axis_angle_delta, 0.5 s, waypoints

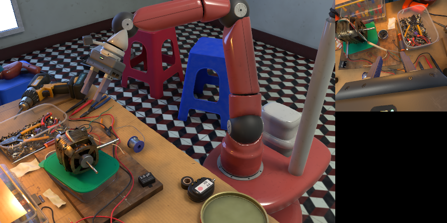R 469 -264 151, 67 6 -74, 9 -100 0, 50. Camera 846 532 673, -53 -63 -57, -76 65 -2

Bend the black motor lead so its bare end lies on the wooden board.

done
